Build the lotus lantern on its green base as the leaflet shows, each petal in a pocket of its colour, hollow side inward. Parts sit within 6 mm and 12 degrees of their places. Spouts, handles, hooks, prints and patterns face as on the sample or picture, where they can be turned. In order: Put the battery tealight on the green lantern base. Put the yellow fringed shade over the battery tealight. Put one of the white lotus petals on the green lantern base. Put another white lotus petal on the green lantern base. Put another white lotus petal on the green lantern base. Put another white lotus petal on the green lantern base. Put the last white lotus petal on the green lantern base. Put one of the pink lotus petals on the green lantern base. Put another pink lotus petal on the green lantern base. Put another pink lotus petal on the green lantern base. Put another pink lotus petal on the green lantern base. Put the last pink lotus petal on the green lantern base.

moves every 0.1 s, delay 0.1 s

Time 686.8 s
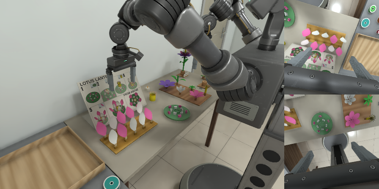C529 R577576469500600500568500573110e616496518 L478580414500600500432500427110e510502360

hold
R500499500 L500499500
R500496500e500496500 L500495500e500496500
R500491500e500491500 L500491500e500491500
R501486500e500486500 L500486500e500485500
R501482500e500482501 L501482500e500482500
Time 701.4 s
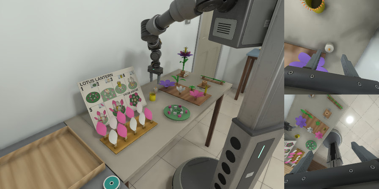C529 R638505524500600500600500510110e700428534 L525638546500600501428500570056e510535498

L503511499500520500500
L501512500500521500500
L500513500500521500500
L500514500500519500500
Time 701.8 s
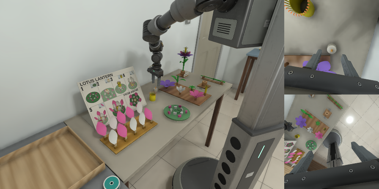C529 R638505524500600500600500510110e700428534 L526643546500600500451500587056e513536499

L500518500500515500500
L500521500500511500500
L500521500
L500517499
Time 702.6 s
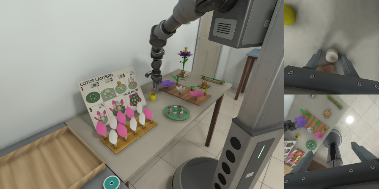C529 R638505524500600500600500510110e700428534 L526654546500600500470500595056e523543500

L500500500500500500472
hold
hold
hold
hold
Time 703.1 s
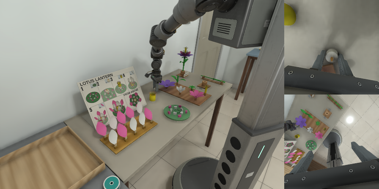C529 R638505524500600500600500510110e700428534 L526654546500600500470500595032e523543500

L500496500
L500490500
L502484494e478484498
L505480486500501500500e469482494
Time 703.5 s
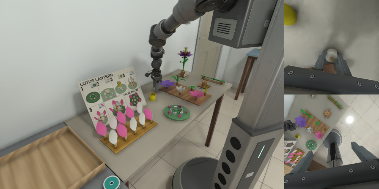C529 R638505524500600500600500510110e700428534 L526651546500600500470500595032e518540500

L509480474500503500500
L513483464499504500500
L515486455499505500500
L518489451500506499500
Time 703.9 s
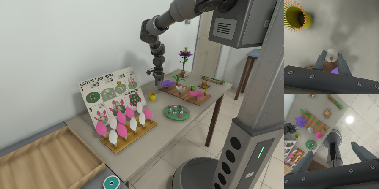C529 R638505524500600500600500510110e700428534 L530644535499600500474500596032e504535494

L519492449500507499500e476498480
L519495448499506499500e482500483
L519495449499506500500
L519496447499506500500
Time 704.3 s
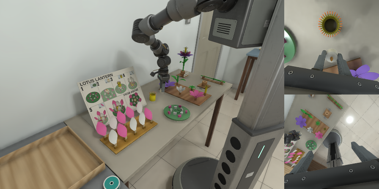C529 R638505524500600500600500510110e701428534 L537641515500600500482500598032e496535486

L519495449500506500500
L519496448500506500500
L519497448500506500500e497509488
L518499448499506500500e500511490
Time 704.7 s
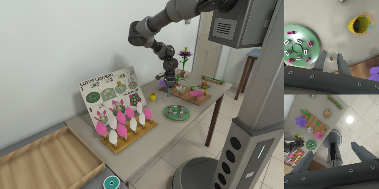C529 R638505524500600500600500510110e701428534 L545639494500600501490499600032e493538479

L518501451499506500500e502514490
L517505454499506500500e504518488
L514510463500504500500e505518487
L510516473500503500500e505518487
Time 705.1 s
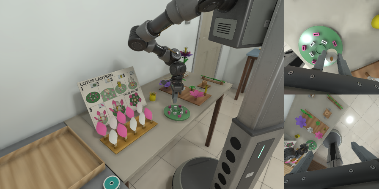C529 R638505524500600500600500510110e700428534 L552640475500600500498500600032e495544475

L506518485e503514489
L502517494e502509492
L500511499
hold
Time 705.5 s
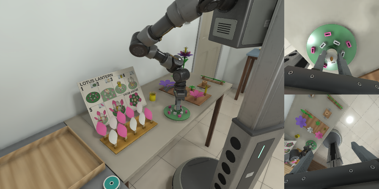C529 R638505524500600500600500510110e700428534 L554647469500600500500500600032e496549472

hold
hold
L500500500
L501502500500500499500
L502503500
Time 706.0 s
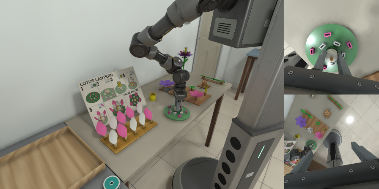C529 R638505524500600500600500510110e700428534 L554648469500600500500500600032e496549471

L501504499
L501504499500503500500
L500503500500510500500
L500502500500517500500
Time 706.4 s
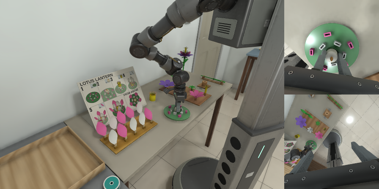C529 R638505524500600500600500510110e700428534 L554649469500600500506500600032e496549471

L500501500500520500500
L500502500500521500500
L500502500500521500500
L500502500500518500500e503497508
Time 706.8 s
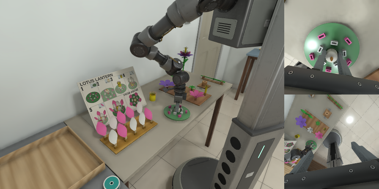C529 R638505524500600500600500510110e700428534 L554650469500600500533500594032e497549473

L500501500500511500500
hold
L500500500
hold
L500500500500500500510
L500500500500500500505
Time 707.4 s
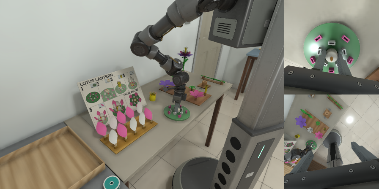C529 R638505524500600500600500510110e700428534 L554650469500600500542500591032e498548475

hold
hold
hold
L500493500
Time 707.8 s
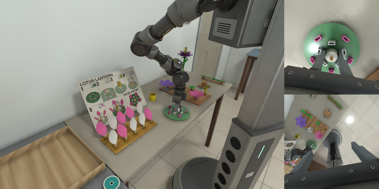C529 R638505524500600500600500510110e700428534 L554650469500600500542500591037e498548475

L500482500
L498470502
L497461504500499500500
L492463509500494500500e492476514
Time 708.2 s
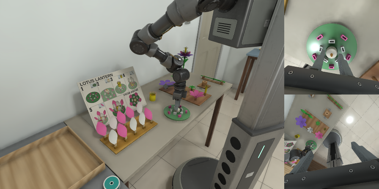C529 R638505524500600500600500510110e700428534 L554642469500600500542500591037e495543477

L487472515500486500500e489475510
L482480520500481500500
L480485523500480500500
L479488523500480500500
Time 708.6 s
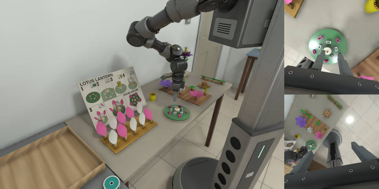C529 R638505524500600500600500510110e700428534 L548631476501600500524500597037e490533479

L479489524500480500500
L479490524500480500500
L479491525499480500500
L479492525499480500500
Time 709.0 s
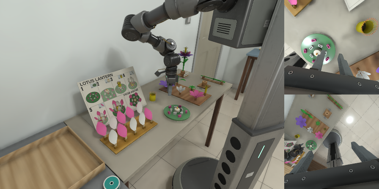C529 R638505524500600500600500510110e701428534 L540627485501600500496500600037e485526477

L478492525500480501500
L478493524500480501500
L478493525500480500500e494486499
L478494525500480500500
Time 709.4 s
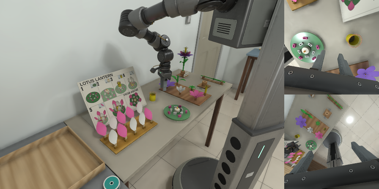C529 R638505524500600500600500510110e701428534 L531623495500600500468500595037e482521476

L478496526501480500500
L479499526501480500500
L479502525500480500500
L482506520500484500500
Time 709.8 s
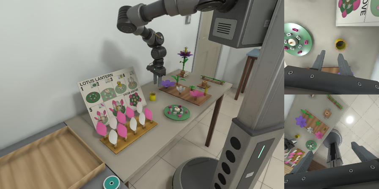C529 R638505524500600500600500510110e700428534 L522622506501600500443500582037e481519475

L487511514500490500500
L493511508500495500500
hold
hold
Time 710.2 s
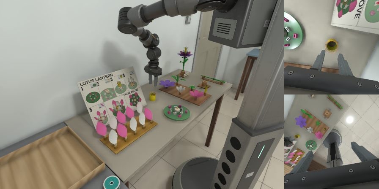C529 R638505524500600500600499510110e700428534 L517626511501600500433501574037e482521476

hold
hold
L500504500500500501540
L501510500500499501540
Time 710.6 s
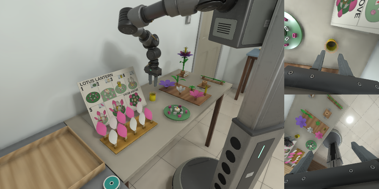C529 R638505524500600500600500510110e700428534 L518626511500600500433500574037e482521476

L501515500500500500540
L501518499500500500530
L500521499
L501524500
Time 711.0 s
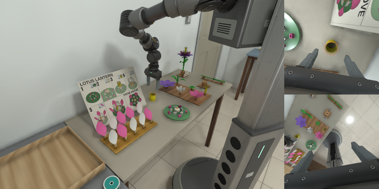C529 R638505524500600500600500510110e700428534 L518632511500600500433500574077e484526477

L501524500e508513503
L500522500e508511503
L500519501e507510502
L500516500e506510501
